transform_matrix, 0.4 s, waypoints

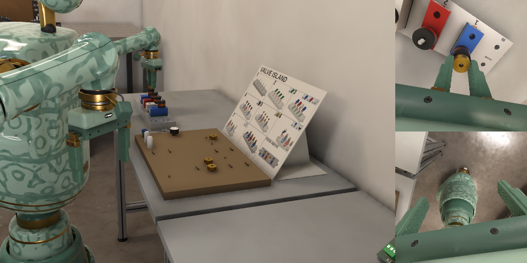R 311 -340 182, 0 0 -100, -50 -86 0, 110. L 231 717 90, 0 0 -100, -63 78 0, 24. Base. Camera 531 -1057 520, -5 94 -34, 100 6 3
right matrix: 0.864 -0.504 0.002 0.311 -0.504 -0.864 0.001 -0.340 0.001 -0.002 -1.000 0.182; gripper: 0.110
left matrix: -0.780 -0.626 -0.001 0.231 -0.626 0.780 -0.001 0.717 0.001 -0.001 -1.000 0.090; gripper: 0.024
base: 0.000 0.000 0.000

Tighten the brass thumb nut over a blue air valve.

right matrix: 0.864 -0.504 0.002 0.311 -0.504 -0.864 0.002 -0.340 0.001 -0.002 -1.000 0.182
left matrix: -0.992 -0.130 -0.002 0.231 -0.130 0.992 -0.001 0.717 0.002 -0.001 -1.000 0.090; gripper: 0.036
